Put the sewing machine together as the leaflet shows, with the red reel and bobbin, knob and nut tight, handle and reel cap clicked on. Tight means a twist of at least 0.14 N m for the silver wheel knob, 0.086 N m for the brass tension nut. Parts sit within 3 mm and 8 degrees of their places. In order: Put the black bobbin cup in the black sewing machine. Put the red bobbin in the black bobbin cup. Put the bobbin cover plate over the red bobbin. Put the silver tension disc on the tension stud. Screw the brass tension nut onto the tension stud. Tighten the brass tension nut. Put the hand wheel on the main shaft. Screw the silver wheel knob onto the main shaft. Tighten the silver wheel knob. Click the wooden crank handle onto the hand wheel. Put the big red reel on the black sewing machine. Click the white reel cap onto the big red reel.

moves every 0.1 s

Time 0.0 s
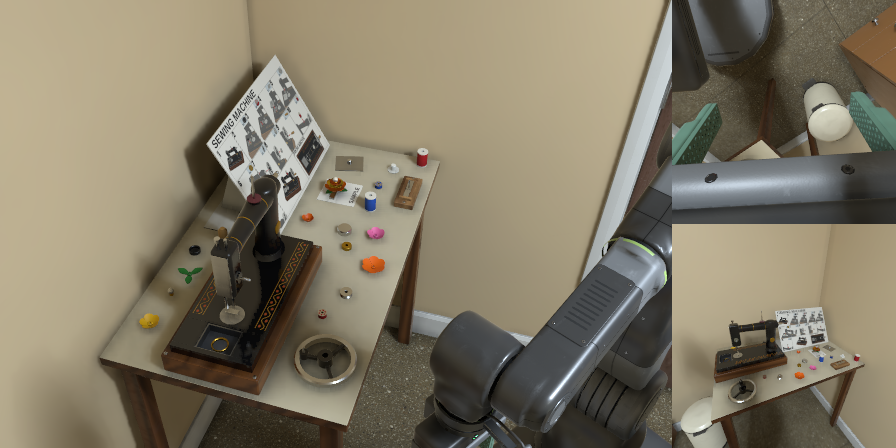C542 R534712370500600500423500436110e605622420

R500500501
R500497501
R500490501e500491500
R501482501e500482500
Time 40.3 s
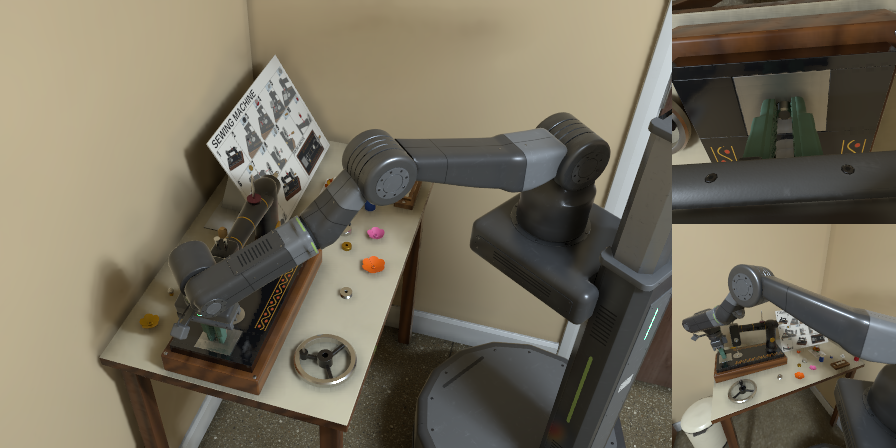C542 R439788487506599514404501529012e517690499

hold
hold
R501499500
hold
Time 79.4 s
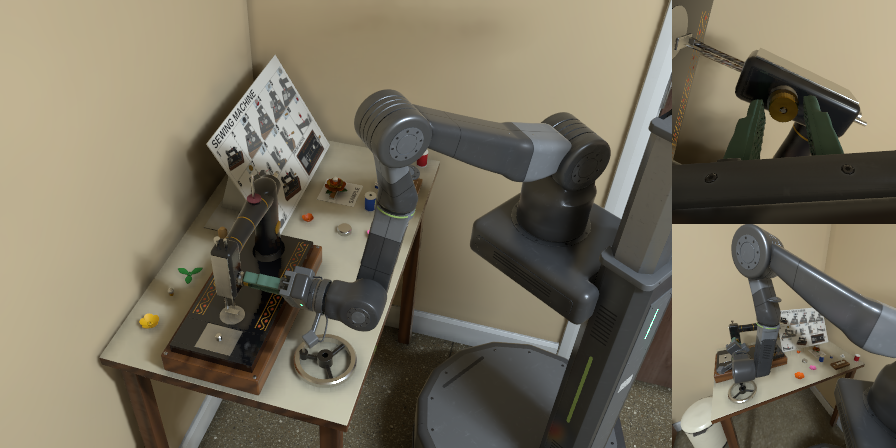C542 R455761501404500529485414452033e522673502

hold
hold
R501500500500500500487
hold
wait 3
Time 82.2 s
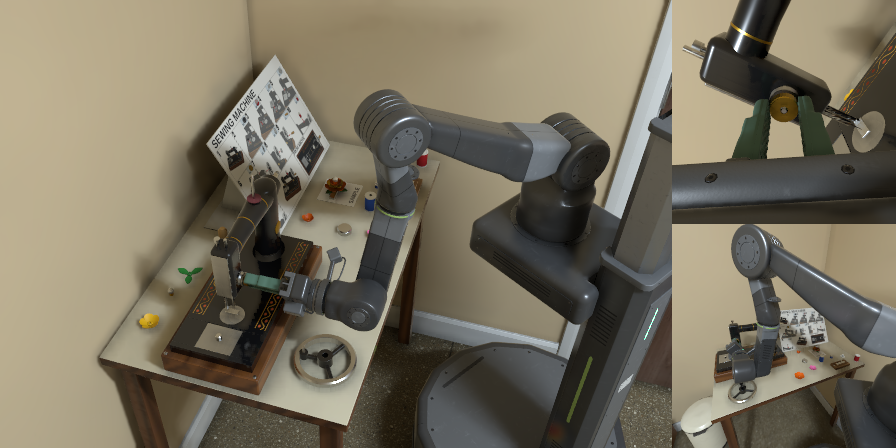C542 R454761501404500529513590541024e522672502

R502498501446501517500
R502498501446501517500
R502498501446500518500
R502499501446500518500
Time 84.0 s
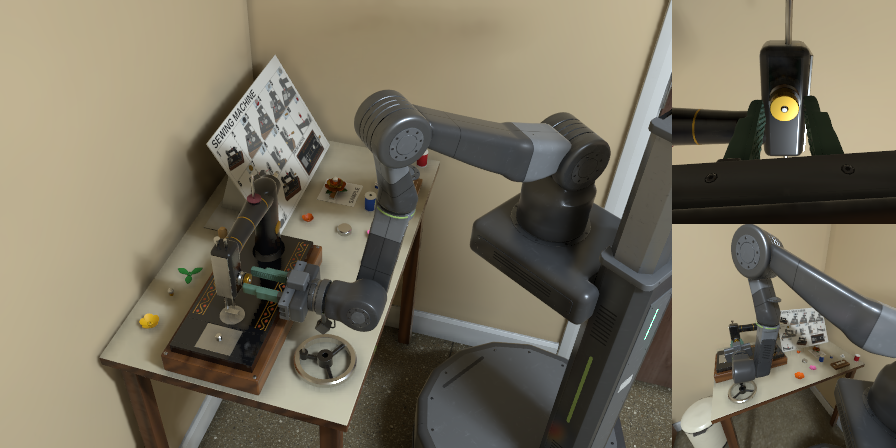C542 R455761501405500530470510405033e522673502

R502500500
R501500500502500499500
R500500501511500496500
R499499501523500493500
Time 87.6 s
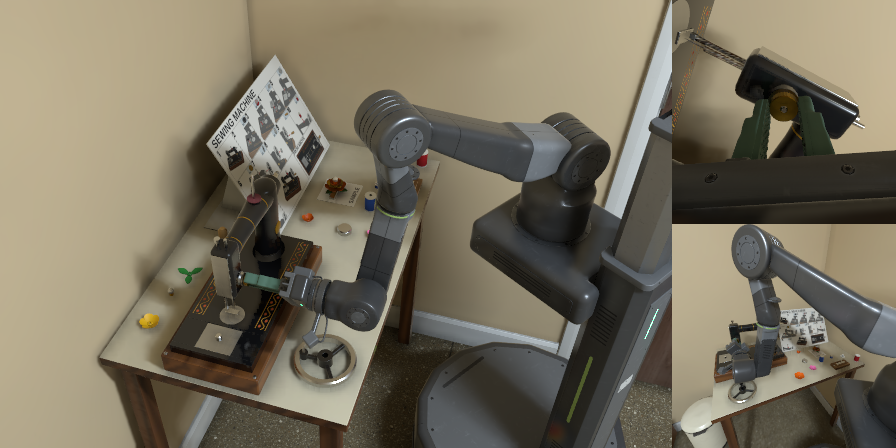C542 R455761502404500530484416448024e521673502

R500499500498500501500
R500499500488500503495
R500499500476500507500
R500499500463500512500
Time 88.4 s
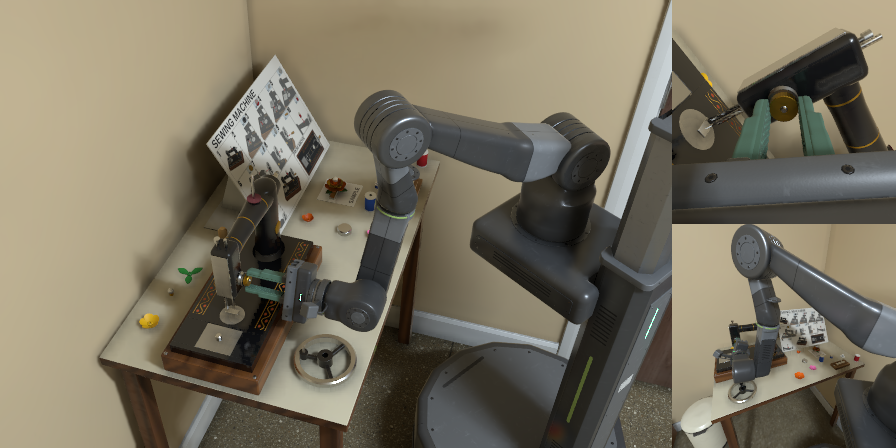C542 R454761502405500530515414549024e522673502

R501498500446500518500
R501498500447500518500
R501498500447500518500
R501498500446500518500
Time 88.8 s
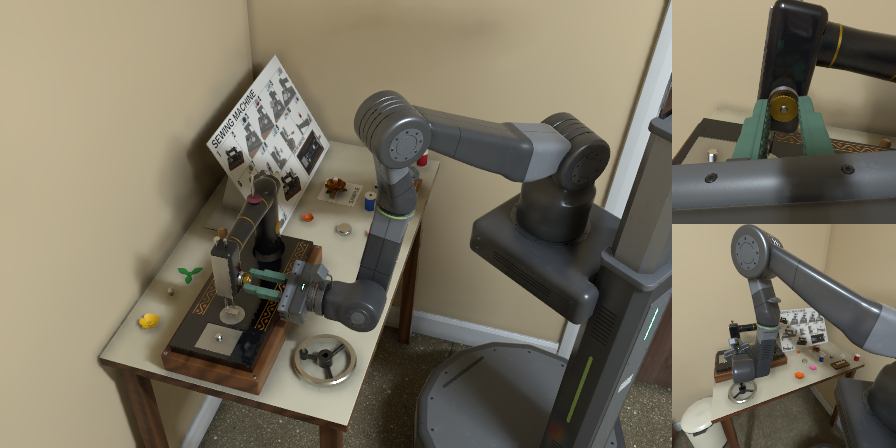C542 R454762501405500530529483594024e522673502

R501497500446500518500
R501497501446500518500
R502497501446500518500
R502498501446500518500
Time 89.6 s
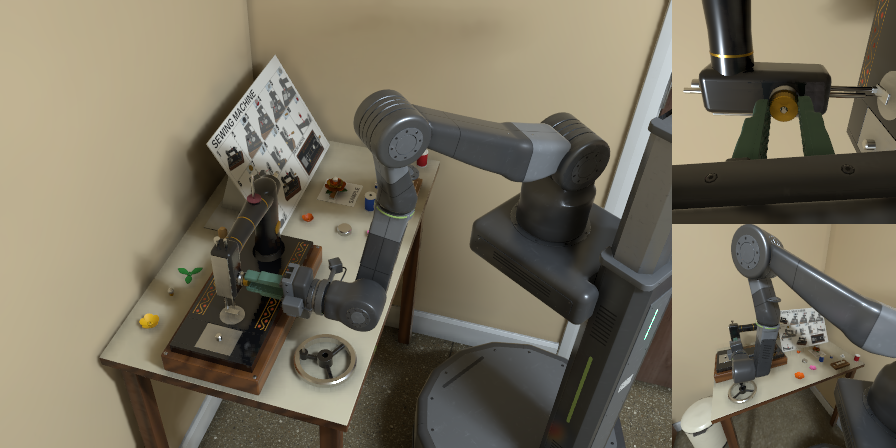C542 R454761501404500529501600501024e522672502

R502498501446501517500
R502499501446500518500
R502499501446500518500
R502499501446500517500
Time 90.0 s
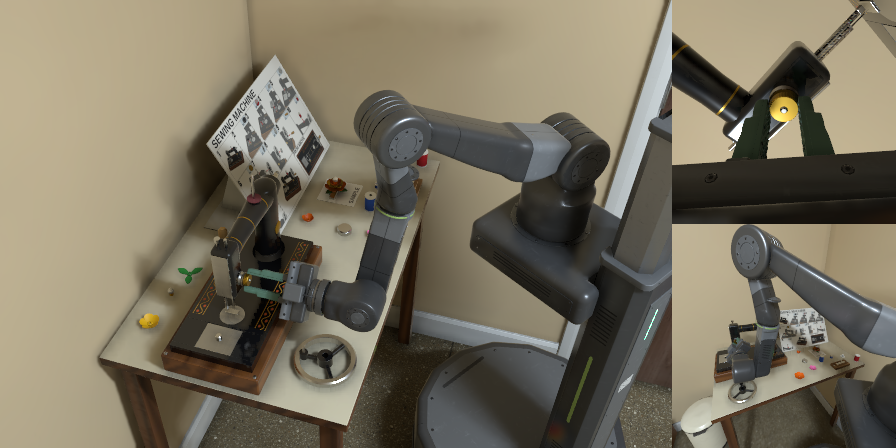C542 R454761501404500530477566428024e521673502

R502499501448500516500
R502499501458500513500
R502499501470500510500
R502499501484500505500
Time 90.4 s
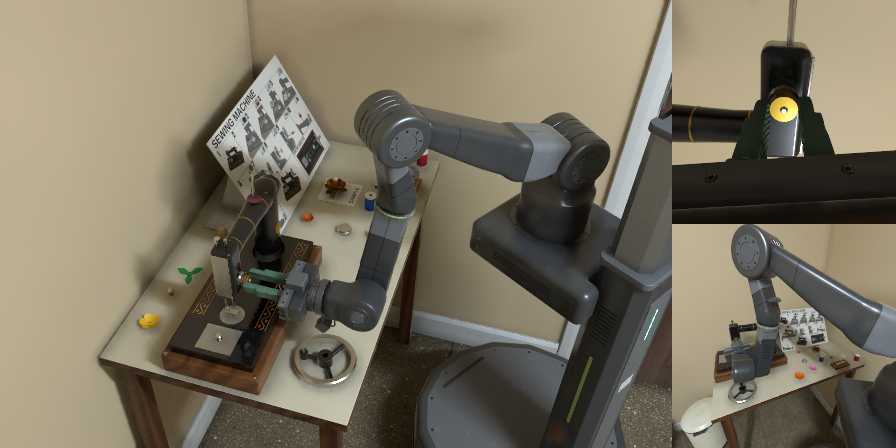C542 R454761501405500530470512405024e522673502

R502499501495500502500
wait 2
R502499500501500500510
R502499500501500500509
hold
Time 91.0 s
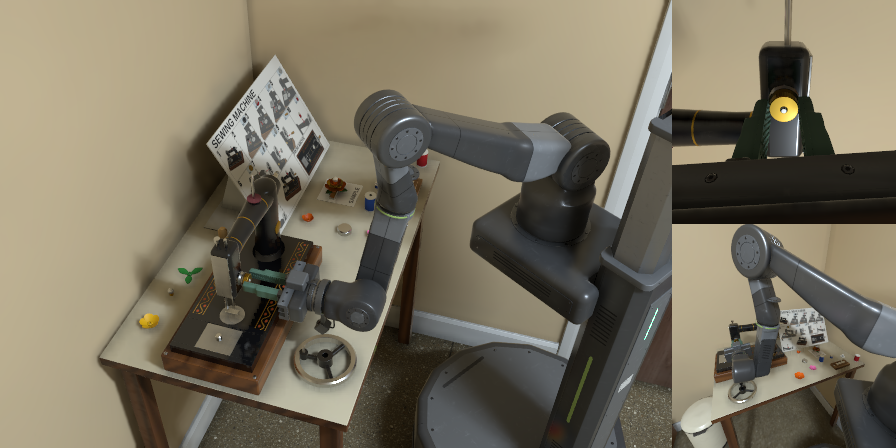C542 R454761501405500530470510405024e522673502

hold
R502500501
hold
R500500501506500498500
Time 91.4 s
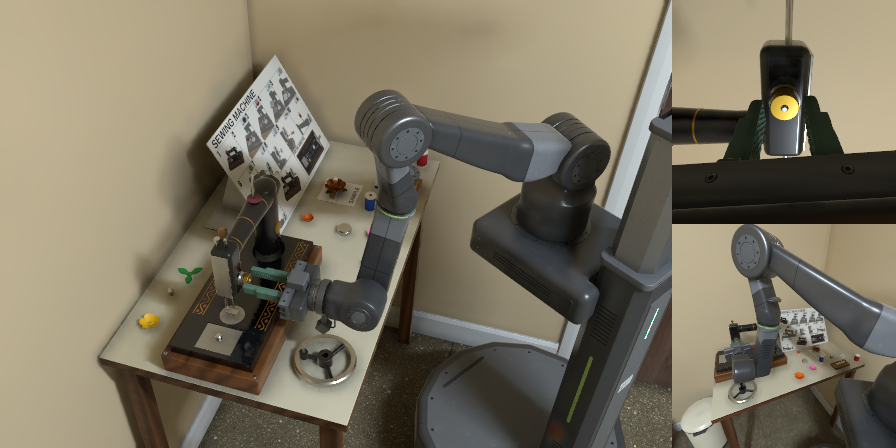C542 R455761501405500530470511405033e522673502

R499500501517500495500
R500500501530500490500
R500499501543500486500
R501499500551500484500
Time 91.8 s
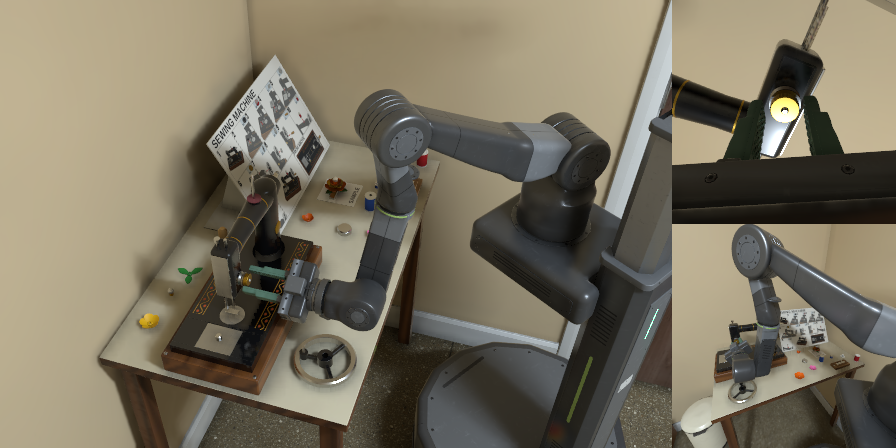C542 R454761502404500530475554420033e521672503

R501499500554500483500
R501499500554500483500
R501499501554500483500
R501500501554500484500
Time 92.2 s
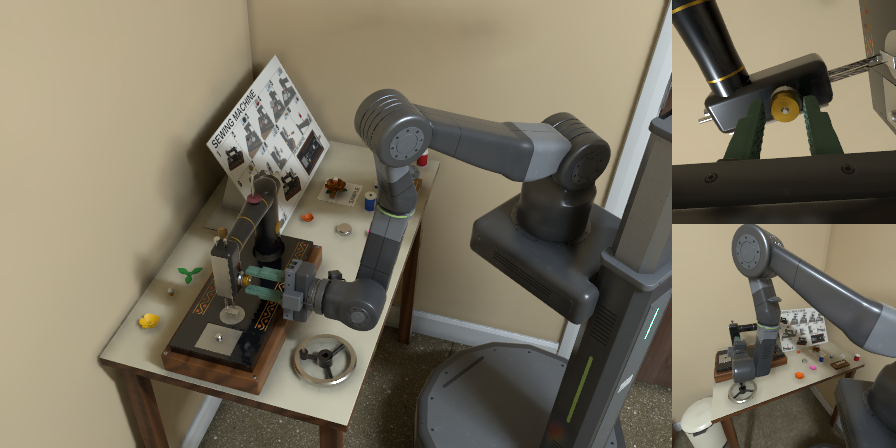C542 R454761501404500530496599487033e522672503

R500499501554500484500
R500499501554501483500
R501499500554501483500
R501499500554500483500
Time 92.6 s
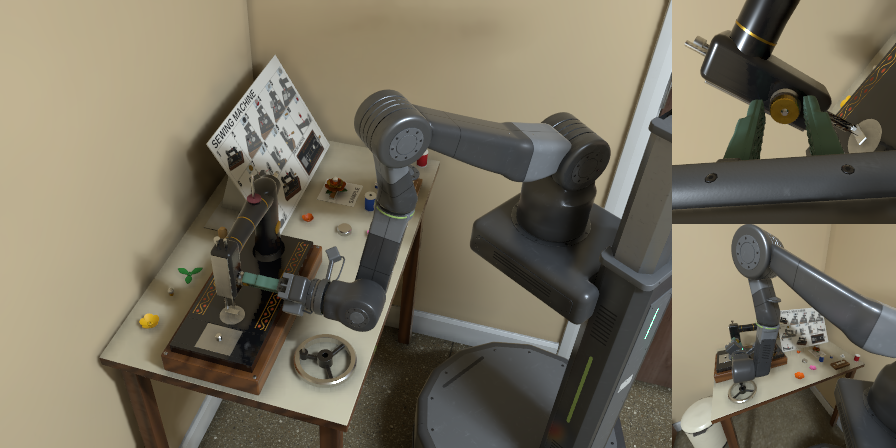C542 R454761502405500530517581556033e522673502

R501499501553500483500
R501499501553500483500
R501500500554500483500
R501500500554500483500
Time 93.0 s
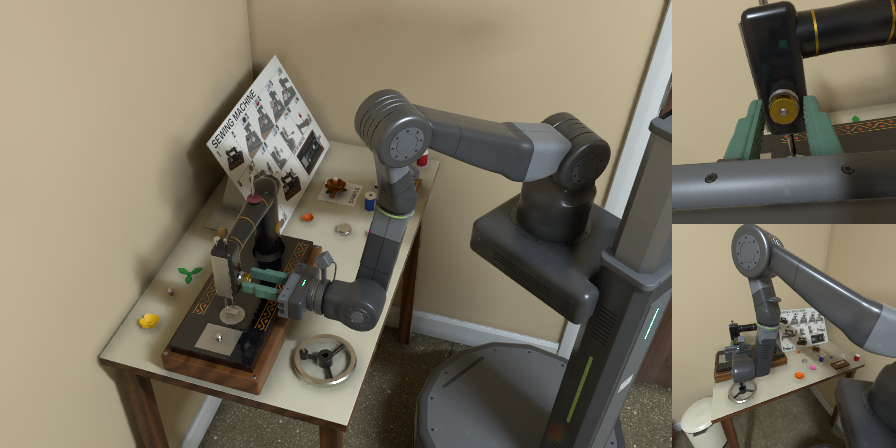C542 R454761501405500530530498595033e522673502

R501499501554500483500
R501499501554500483500
R500499501554500483500
R500499500553500483500
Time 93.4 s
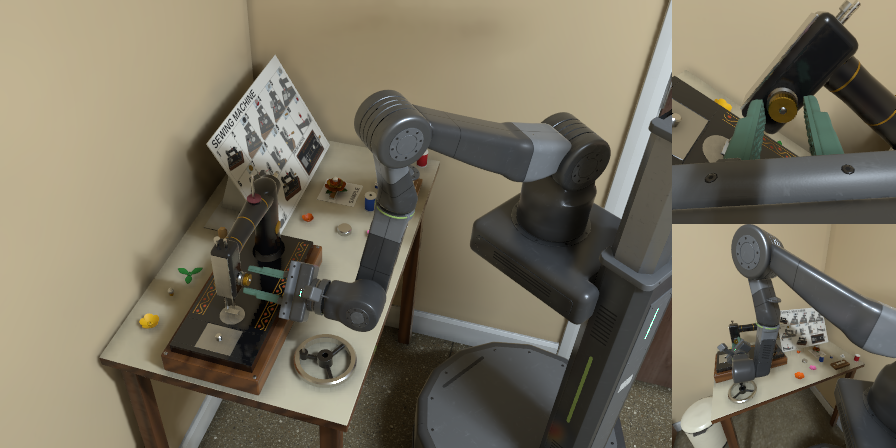C542 R454761502405500530519422560033e521673502

R501499500553500483500
R501499500554500483500
R501499501554500483500
R501500501547500485500
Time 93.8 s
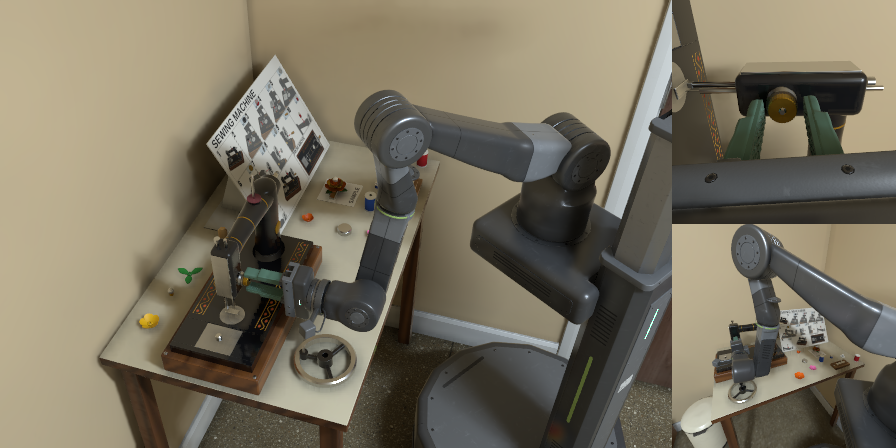C542 R454761501405500530498400493033e522673502

R501500501537500488500
R501499500523500493500
R501499500510500497500
hold
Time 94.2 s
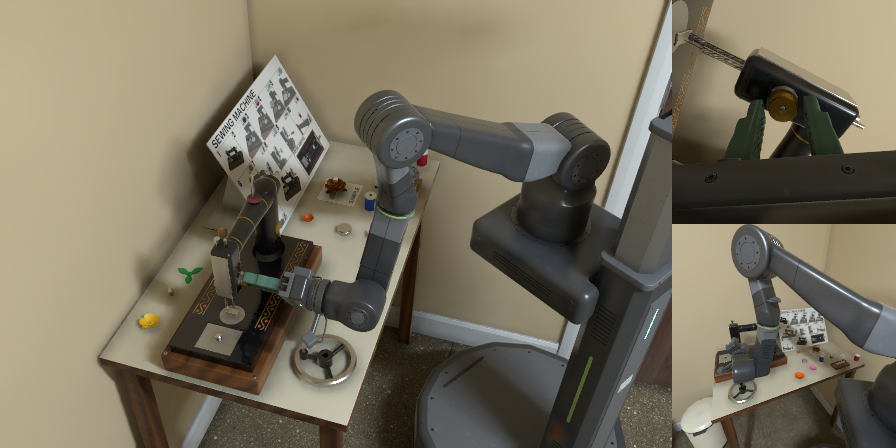C542 R454761501405500530484416448033e521673502

hold
R500499501499500500487
hold
hold
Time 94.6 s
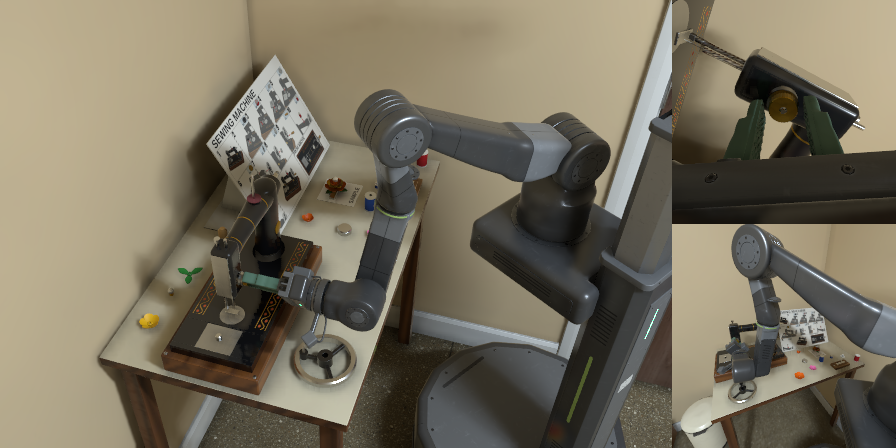C542 R454761501405500530484416448033e522673502

hold
hold
hold
R501499500498500501500
R501499500489500504495
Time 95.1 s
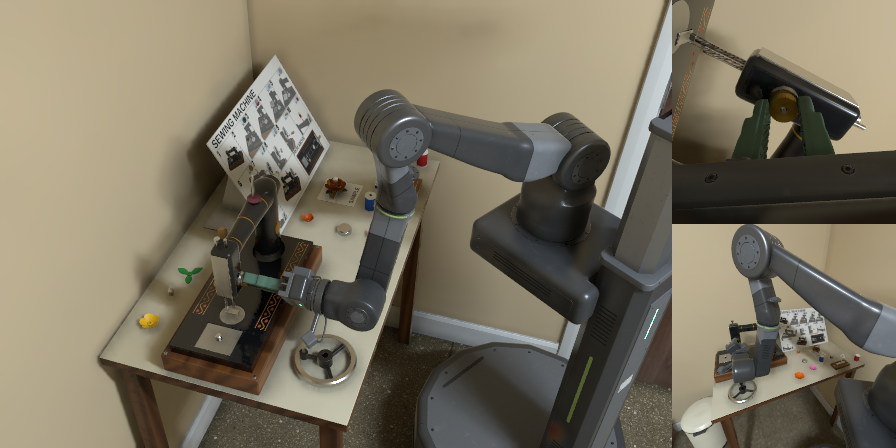C542 R454761502405500530484416449024e521673502

R501499500477500508500
R501499500462500512500
R501499500451500516500
R501499500448500517500
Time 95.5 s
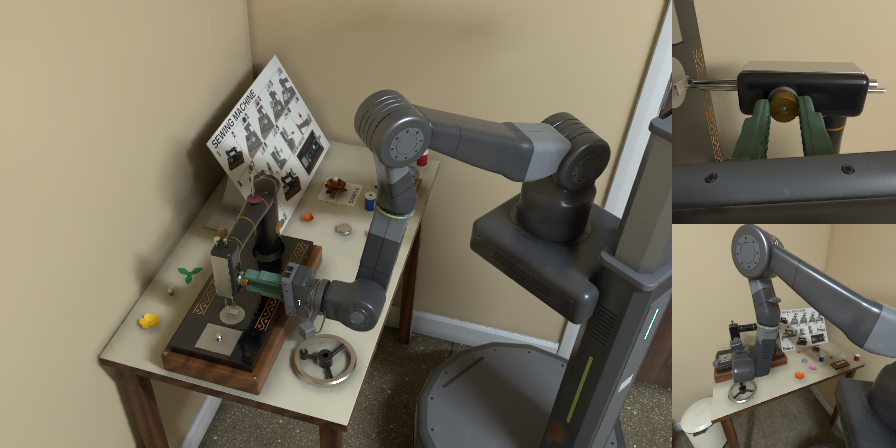C542 R454761502405500530500400500024e522673502

R501498500447500517500
R502498500446500518500
R502498500446500518500
R502498500446500518500
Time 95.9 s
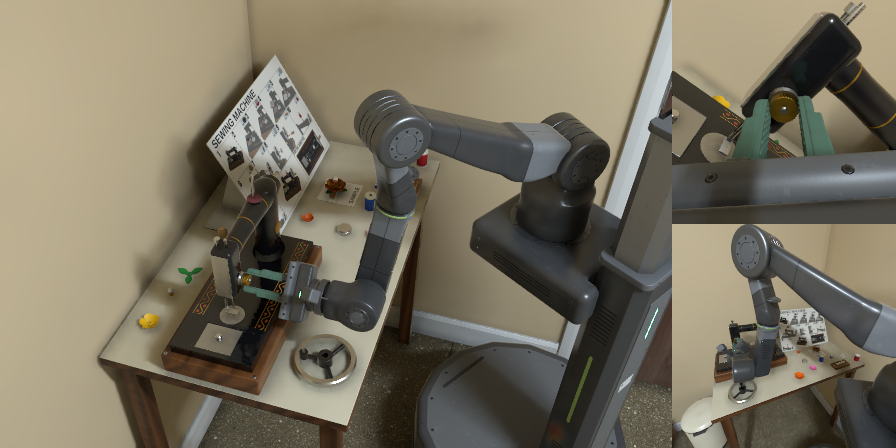C542 R454761502405500530523435572024e522673502

R502498500446500518500
R502498500447500518500
R502498500447500518500
R502498500446500518500
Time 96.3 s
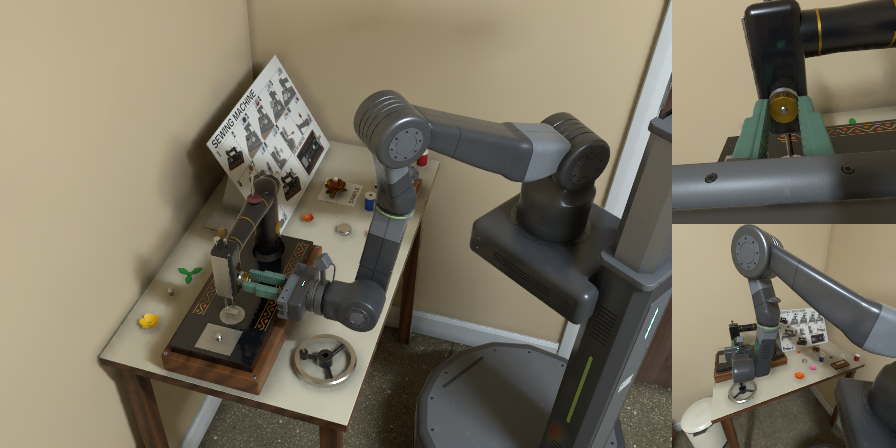C542 R454761501405500530530504595024e521673502

R502498500446500518500
R502498500446500517500
R502498501446500517500
R503498501446500518500
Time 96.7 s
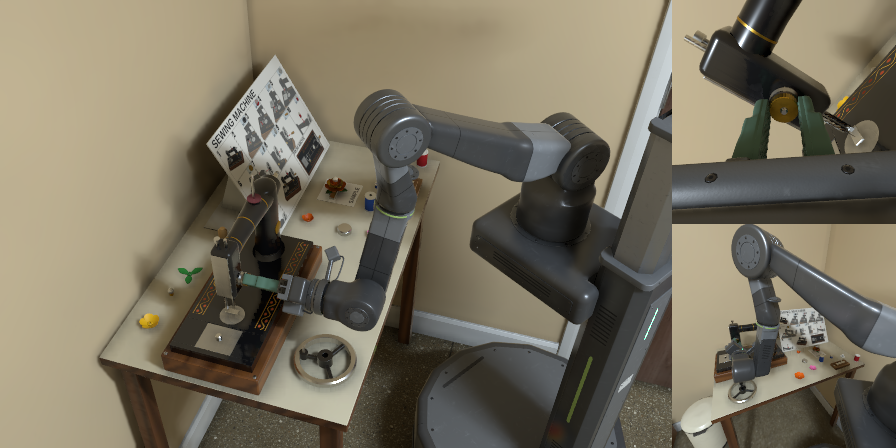C542 R454761501404501530516585550024e521672502

R503498501446500518500
R503498501447500517500
R503498501447501517500
R502499500445500517500
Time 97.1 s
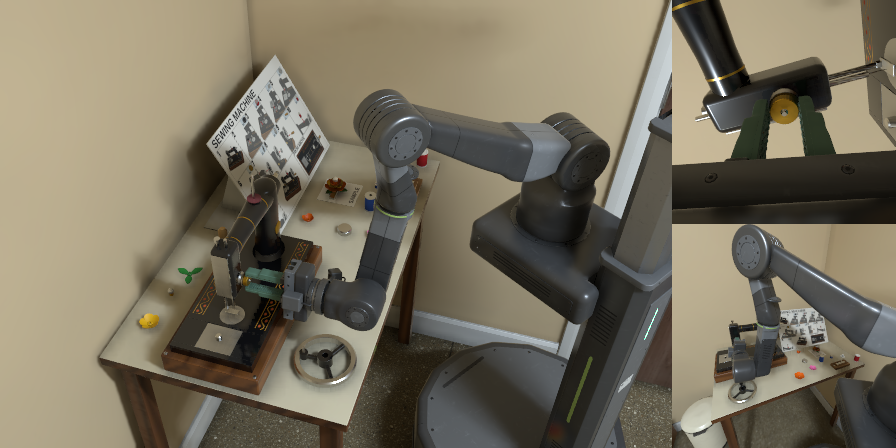C542 R454761502405500530491595472025e521673502

R502498499445500518500
R502498500446500518500
R502498500448500517500
R502499501457500514500
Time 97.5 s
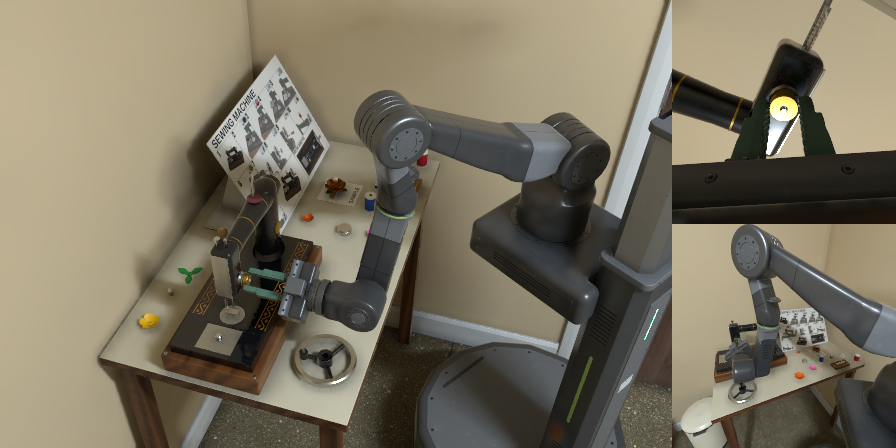C542 R454761501404500530473540413025e522673502

R501499501469500510500
R501499501483500505500
hold
R501500501
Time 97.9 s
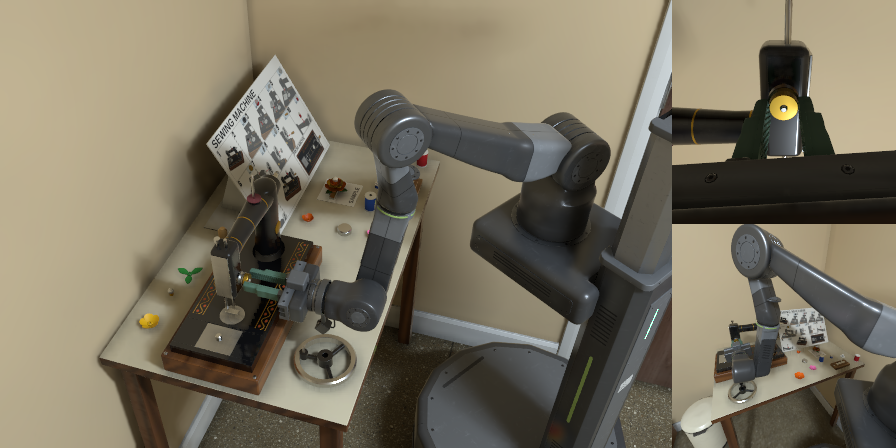C542 R454761501405500530470511405024e522672502

hold
R501500501500500500518
hold
hold
hold
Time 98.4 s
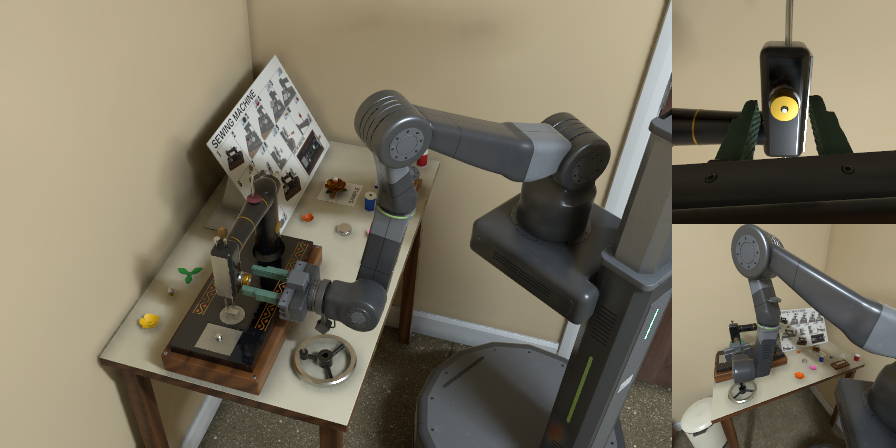C542 R455761501405500530470511405042e522673502

R501499500
R505499499503500499500
R509499498508500497500
R514500497514501494500
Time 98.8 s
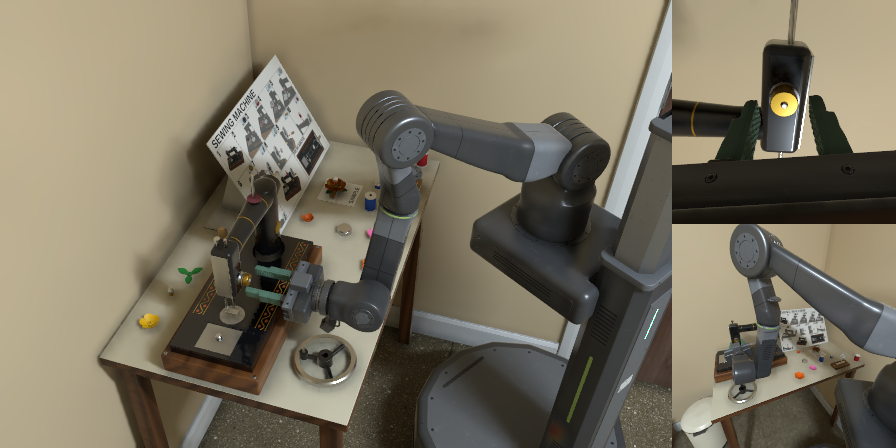C542 R457761501405500530471520406042e522672501

R517502496519502491500
R518504496523503486500
R517506498524504481500
R514508500523505477500
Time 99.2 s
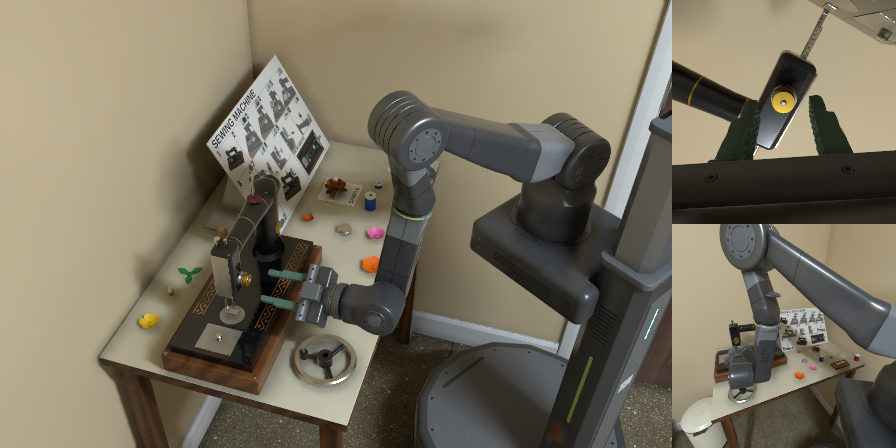C542 R464764499408512536476557421042e527669495

R511510501521506475500
R511512501518505473500
R512512500516503471500
R513511500514501469500
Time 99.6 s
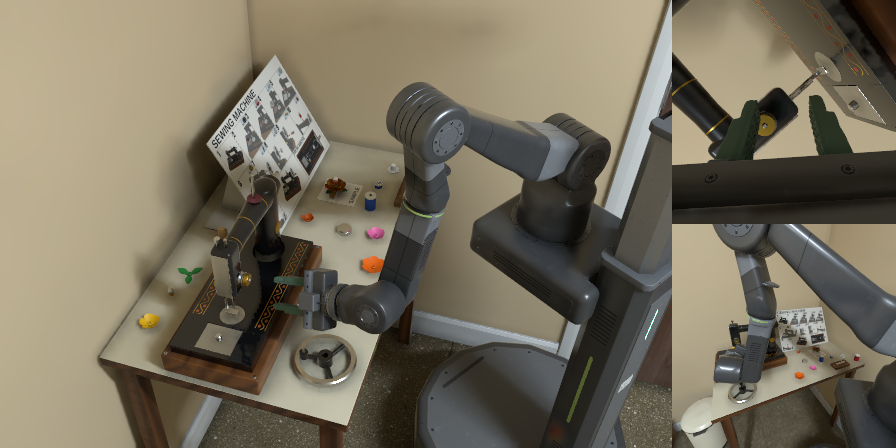C542 R469769499421537548503581442042e534662491

R514512499512500469500
R514512498509498469500
R515513496506496469500
R515511496502494471500
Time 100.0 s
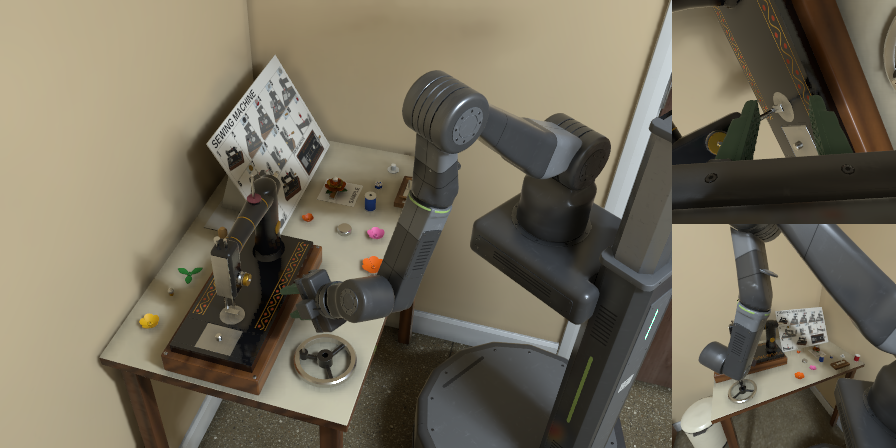C542 R475775498442564551543577453042e540656489

R516511496500493472500
R516511495497492473500
R516511494495491474500
R515510493492490477500
